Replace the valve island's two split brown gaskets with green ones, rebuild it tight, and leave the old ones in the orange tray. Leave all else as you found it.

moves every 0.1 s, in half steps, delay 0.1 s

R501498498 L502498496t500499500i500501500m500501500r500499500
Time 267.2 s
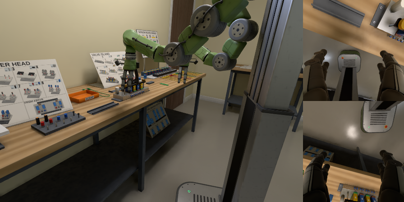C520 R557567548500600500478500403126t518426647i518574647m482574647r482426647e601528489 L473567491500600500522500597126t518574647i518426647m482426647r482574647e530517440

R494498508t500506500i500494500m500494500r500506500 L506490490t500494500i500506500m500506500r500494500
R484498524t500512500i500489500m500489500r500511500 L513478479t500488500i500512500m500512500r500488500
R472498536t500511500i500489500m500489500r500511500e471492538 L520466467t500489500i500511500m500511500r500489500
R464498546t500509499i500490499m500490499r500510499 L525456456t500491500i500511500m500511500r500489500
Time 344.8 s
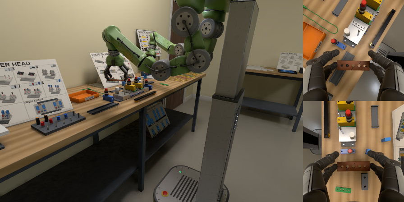C520 R494558608480593468416500554070t518457647i518543647m482550646r482449646e557520573 L452558503502593538600500495070t518543646i518457647m482450646r482550646e516537459

Rm500478499r500522499
Rm500477498r500523498
R501498498m500475498r500525498
R500498496m500474498r500526498
Rm500473498r500527498
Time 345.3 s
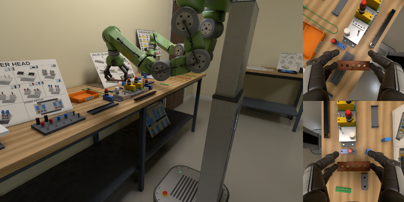C520 R494558608480593468416500554070t518457647i518543647m482550646r482450646e557520573 L452559503502593538600500495070t518543646i518457647m482450646r482550646e516537459

Rm500471497r500529497
Rm500470497r500530497
Rm500469497r500531497
Rm500468496r500532496 B501502500
Rm500467496r500534496 B504510500
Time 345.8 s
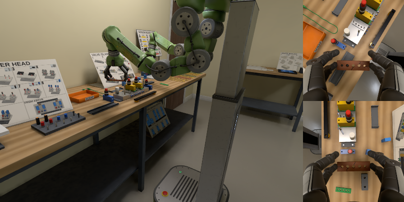C520 R494558608480593469416500554070t518457647i518543647m482550646r482450646e557520573 L452559503502593538600500495070t518543646i518457647m482450646r482550646e516537459

Rm500466495r500535495 B508521500
Rm500464495r500536495 B513533500
Rm500463494r500537494 B516542500
R493498491m500462494r500539494 B519550500
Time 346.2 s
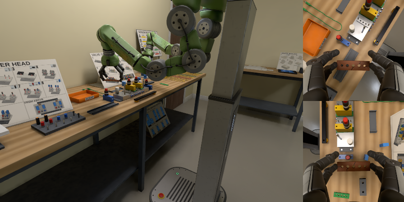C520 R486558602479593468416500554070t518457647i518543647m482550646r482450646e550520568 L444558497501593537600500495070t518543646i518457647m482450646r482550646e509537454

Rm500461494r500540494 B521556500
Rm500460493r500541493 B523560500
Rm500459492r500542492 B523561500
Rm500458492r500543492 B523560500
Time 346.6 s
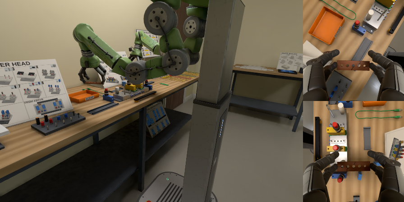C520 R464558586480593469416500554070t518457647i518543647m482550646r482450646e530520553 L422559481502593538600500495070t518543646i518457647m482450646r482550646e488537439

Rm500456491r500544491 B522557500
Rm500455491r500545491 B521553500
B518546500
B514538500
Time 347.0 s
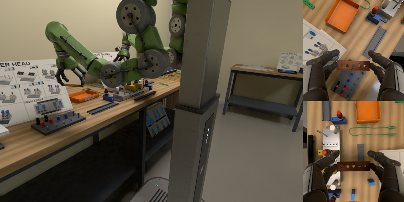C520 R445558572480593469416500554070t518457647i518543647m482550646r482450646e508520537 L403559467502593538600500495070t518543646i518457647m482450646r482550646e467537423

B510527500
L509494504 B506516500
hold
hold
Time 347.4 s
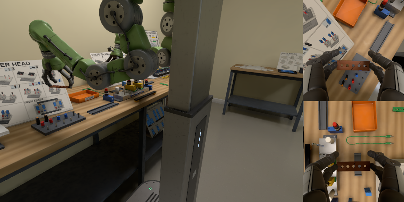C520 R433558564480593469416500554070t518457647i518543647m482550646r482450646e498520529 L392559459502593538600500495070t518543646i518457647m482450646r482550646e457537415

hold
hold
hold
hold
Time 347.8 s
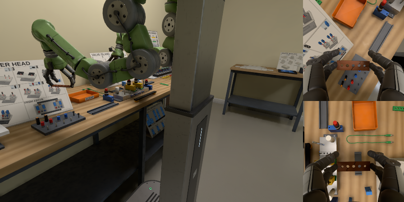C520 R435558565480593468416500554070t518457647i518543647m482550646r482450646e498520529 L393558460502593537600500495070t518543646i518457647m482450646r482550646e456537416

hold
hold
hold
hold
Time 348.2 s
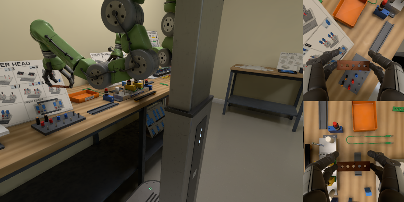C520 R434558564480593469416500554070t518457647i518543647m482550646r482450646e497520529 L393558459502593538600500495070t518543646i518457647m482450646r482550646e456537415

hold
hold
hold
hold
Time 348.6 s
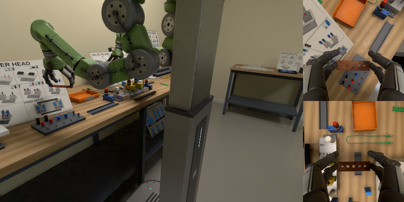C520 R434558564480593469416500554070t518457647i518543647m482550646r482450646e497520529 L393558459502593538600500495070t518543646i518457647m482450646r482550646e456537415

hold
L501490520497512501500
L498482547496526500500
L495470576495544502500
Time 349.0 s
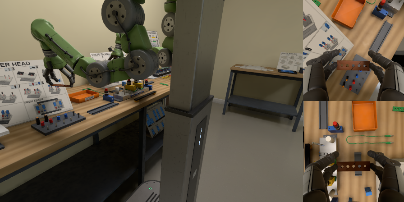C520 R434558564480593469416500554070t518457647i518543647m482550646r482450646e497520529 L393558461503593537600500492070t518543646i518457647m482450646r482550646e455536416

L494462599492558503500
L493456612491564505500
L494452619493566506500
L495450621492568508500
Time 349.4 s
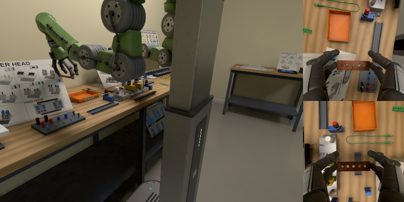C520 R434558564480593469416500554070t518457647i518543647m482550646r482450646e497520529 L391550484516595526586499449070t518543646i518457647m482450646r482550646e444522428

L496450620494568508500
L496452615496566509500
L496456609498564510500
L497468596500560511500
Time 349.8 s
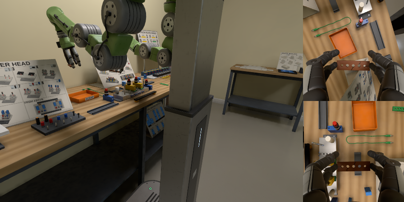C520 R434558565480593469416500554070t518457647i518543647m482550646r482450646e498520529 L390540509521597510551498414070t518543646i518457647m482450646r482550646e432502449

L498488579502556512500e479470576
Re497500503 L498522553502556512500e490506554
L499554528502556512500
L500586511502558510500
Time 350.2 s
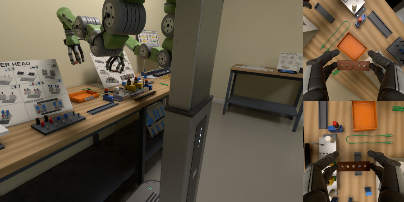C520 R434559565480593468416500554070t518457647i518543647m482550646r482450646e498521529 L389542524517598500510499400070t518543646i518457647m482450646r482550646e428493465

L500604500504560510500
L502614496504560510500
L502610496504558510500
L502584496505546509500
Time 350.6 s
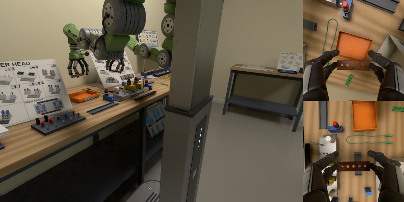C520 R434558564480593468416500554070t518457647i518543647m482550646r482450646e498520529 L389563525510599496466499406070t518543646i518457647m482450646r482550646e431506467

L502556496504530506500
L502526496503514503500e503510499
hold
L500500496
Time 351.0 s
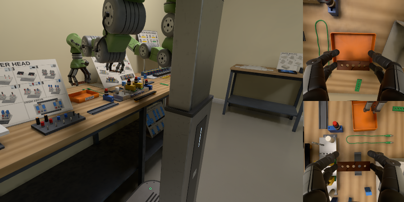C520 R434558565480593469416500554070t518457647i518543647m482550646r482450646e498520529 L389574525506600496449500414070t518543646i518457647m482450646r482550646e433514466

hold
hold
L512512492
L522530488
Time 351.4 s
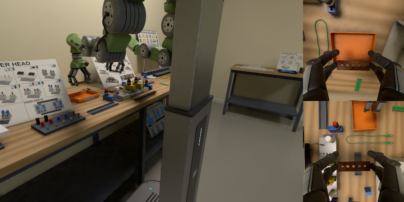C520 R434558565480593468416500554070t518457647i518543647m482550646r482450646e498520529 L389574525506600496449500414070t518543646i518457647m482450646r482550646e433514466

L530552484
L530566484
L521568487
L509560493
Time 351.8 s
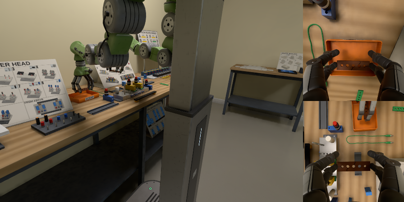C520 R434558564480593468416500554070t518457647i518543647m482550646r482450646e498520529 L395587522506600496449500414070t518543646i518457647m482450646r482550646e437523463

L503544497
L501524498t500505500i500495500m500542493r500459493
L500510496t500511500i500489500m500537495r500464495
Lt500514500i500486500m500532498r500468498
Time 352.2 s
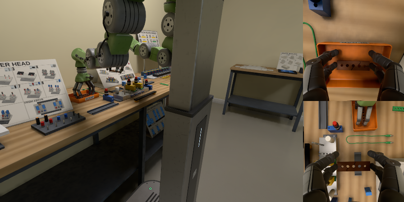C520 R434558565480593468416500554070t518457647i518543647m482550646r482450646e498520529 L395595522506600496449500414076t518546646i518454647m482450646r482550646e438527463

Lm500530499r500470499
L502498496m500529499r500471499
Lm500528499r500473499
Lm500526499r500474499
Lm500524499r500476499
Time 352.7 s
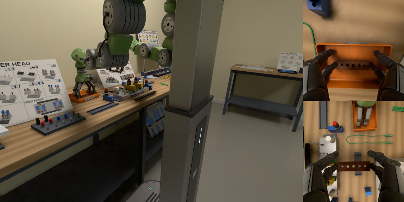C520 R434558565480593468416500554070t518457647i518543647m482550646r482450646e498520529 L395595522506600496449500414100t518558646i518443647m482450648r482550648e438528462

Lm500523499r500477499
Lm500521500r500478500
Lm500520500r500480500
Lm500518500r500481500
Lm500517500r500483500
Lm500515500r500485500
Lm500514500r500486500
Lm500513499r500488500
Lm500511499r500489499
Lm500510499r500491499
Lm500508500r500492500
Lm500507500r500493500
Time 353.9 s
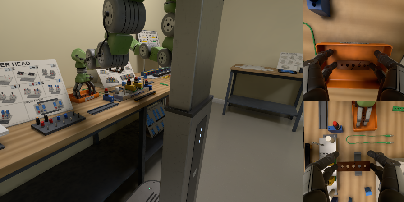C520 R434558565480593468416500554070t518457647i518543647m482550646r482450646e498520529 L395595522506600496449500414100t518558646i518442647m482449647r482551648e438528462

Lm500505500r500494500
Lm500504500r500495500
Lm500503500r500497500
Lm500502500r500498500
Lm500501500r500499500
Lm500499500r500501500
Lm500498500r500502500
Lm500498500r500502500
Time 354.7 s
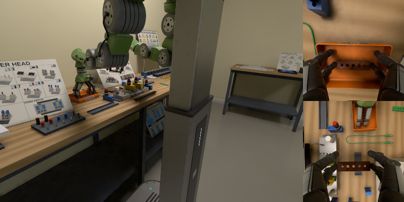C520 R434558565480593468416500554070t518457647i518543647m482550646r482450646e498520529 L395595522506600496449500414100t518558646i518442647m482448647r482552647e438528462

Lm500496500r500504500
Lm500496500r500504500
hold
Lr500502499
hold
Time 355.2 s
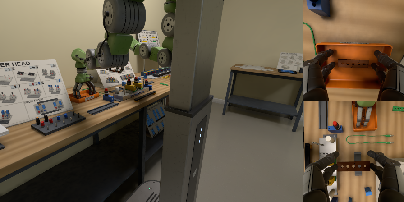C520 R434558565480593468416500554070t518457647i518543647m482550646r482450646e498520529 L395595522506600496449500414100t518558646i518442647m482443647r482557647e438528462

Lm500499500
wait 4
L500498494
hold
hold
hold
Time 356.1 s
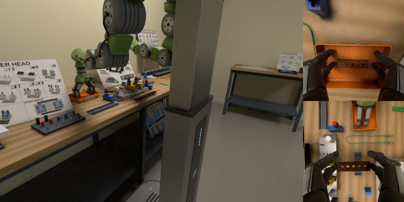C520 R434558565480593468416500554070t518457647i518543647m482550646r482450646e498520529 L395595522506600496449500414100t518558646i518442647m482442647r482558646e438528462

L502488496
L502478496
L502462496
R500496496500498500500 L502446496
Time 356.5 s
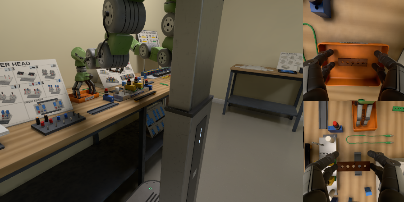C520 R434558565480593468416500554070t518457647i518543647m482550646r482450646e498520529 L395593522506600497449500414100t518558646i518442647m482442647r482558646e438527462

R492490488505488498500 L502424496
R481484479510476496500 L502404496
R472486473514470493500 L500390496
R467494469516470493500 L499384493
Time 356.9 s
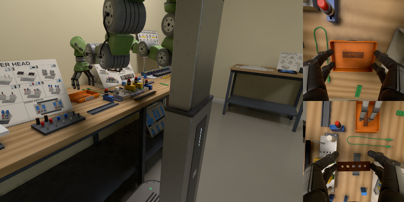C520 R432557562486594471410500544070t518457647i518543647m482550646r482450646e495517528 L395575521505600497449500414100t518558646i518442647m482442647r482558646e438522462

R466498467516470493500 L494384482
R466500467515472495500 L492390466
R465500464516470498500 L486402445
R460502460518466499500 L478422422
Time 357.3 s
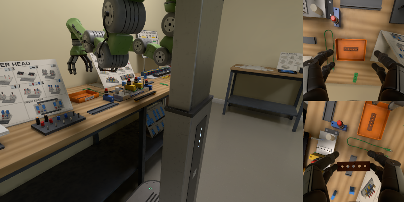C520 R424557556495598479403500523070t518457647i518543647m482550646r482450646e489513524 L393551517505600497449500414100t518558646i518442647m482442647r482558646e437508460

R443504444520454498500e460490466 L472452400e494476446
R427508431522442500500e450486460 L468484389e495498470
R414510419514432502500e442488463 L468508394e497512445
R412512420506428502500e432488470 L472520404
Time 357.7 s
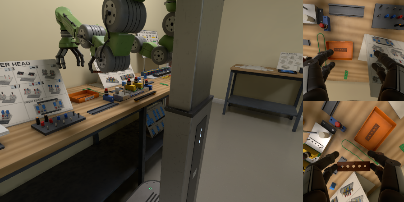C520 R411559544502600493401500485070t518457647i518543647m482550646r482450646e480511517 L387543497505600497449500414100t518558646i518442647m482442647r482558646e437503449

R418514427499430502500 L481520430
R428520438496434500500 L489516454
R443538448496432500500 L496508479
R458554461497432503500
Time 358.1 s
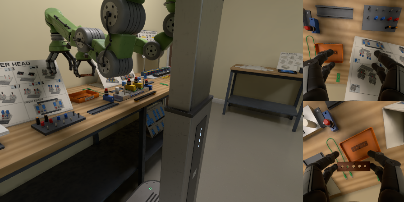C520 R394563529507600494422501438070t518457647i518543647m482550646r482450646e466507512 L383547483506600497449501414100t518558646i518442647m482442647r482558646e438506440

R476554475500446504500
R491542490502464505500
R502524496500482504500 L505498498
R504508500
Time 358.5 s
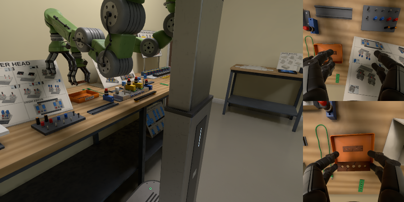C520 R389574525507600497448501414070t518457647i518543647m482550646r482450646e460508509 L383547483506600497449500414100t518558646i518442647m482442647r482558646e438506440

Re502524501
hold
hold
hold
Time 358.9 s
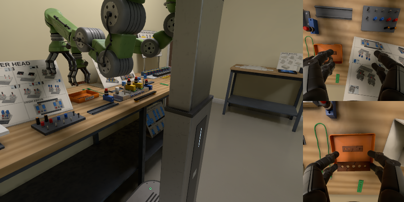C520 R389574525506600496449500414070t518457647i518543647m482550646r482450646e460511509 L383547483506600496449500414100t518558646i518442647m482442647r482558646e438506439

Re500508500
hold
L504498502
hold
